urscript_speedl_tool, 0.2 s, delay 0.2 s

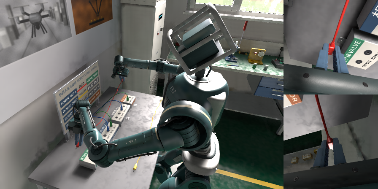R -117 683 1243, 8 90 42, -95 -6 30, 12. L -295 747 657, -15 95 -26, 96 8 -26, 12. Base. Camera 1624, 2 55 84, 100 -5 0

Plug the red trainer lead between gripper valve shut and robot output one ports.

speedl(in_tool([0.062, -0.003, -0.211, -0.04, 0.14, 0.07]), a=5) # right
rq_move(255) # right
speedl(in_tool([-0.008, 0.015, -0.037, 0.04, 0.39, -0.10]), a=5) # left
rq_move(255) # left
set_base([0.000, 0.000, 0.00])
